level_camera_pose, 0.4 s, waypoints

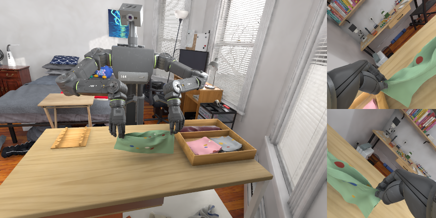R -148 370 600, -1 100 0, 25 0 -97, 0, tips 16 35 103, 19 47 107, 7 44 105, -11 39 102, -23 40 92. L 71 367 657, 1 100 0, -25 0 97, 0, tips 14 -35 104, 18 -45 106, 3 -42 105, -11 -39 103, -23 -40 92. Base. Camera 499, 3 37 93, 100 -8 0
R463593400499600500525500403000t500500500i500500500m500500500r500500500l500500500 L518592414501600500475500597000t500500500i500500500m500500500r500500500l500500500 B500500500

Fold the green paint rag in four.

R457593422499600500525500403000t503534477i496473486m497489494l500501500 L512592437500600500475500597000t505462475i497527486m502511494l499499500
